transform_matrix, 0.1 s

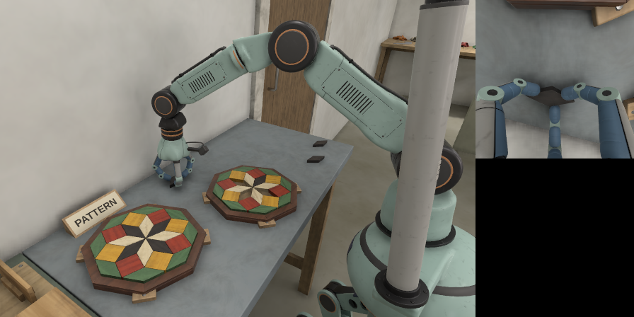R 510 292 8, 0 1 -100, -13 99 1, 34, tips 0 -33 134, 18 10 133, -18 11 133. Base. Camera -164 699 525, 62 -61 -49, -69 -72 3
matrix: -0.991 -0.132 0.002 0.510 -0.132 0.991 0.006 0.292 -0.003 0.005 -1.000 0.008; gripper: 0.034; thumb: 0.000 -0.033 0.134; index: 0.018 0.010 0.133; middle: -0.018 0.011 0.133
base: 0.000 0.000 0.000

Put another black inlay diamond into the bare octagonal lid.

matrix: -0.991 -0.132 0.002 0.511 -0.132 0.991 0.005 0.292 -0.003 0.005 -1.000 0.008; gripper: 0.018; thumb: 0.000 -0.029 0.132; index: 0.014 0.008 0.130; middle: -0.014 0.008 0.130
